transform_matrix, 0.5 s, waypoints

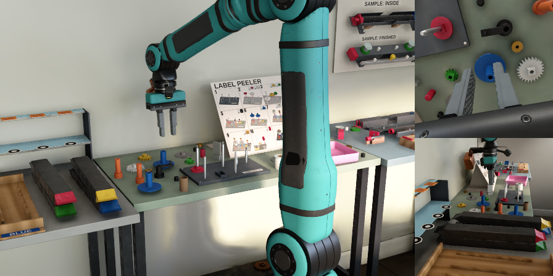R 520 277 126, -7 -3 -100, -29 96 -1, 25. Camera -1042 405 568, 95 -15 -28, -16 -99 -1
matrix: -0.956 -0.286 -0.069 0.520 -0.284 0.958 -0.030 0.277 0.075 -0.009 -0.997 0.126; gripper: 0.025

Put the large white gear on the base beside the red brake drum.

matrix: -0.958 -0.287 -0.004 0.557 -0.287 0.958 -0.002 0.378 0.004 -0.001 -1.000 0.056
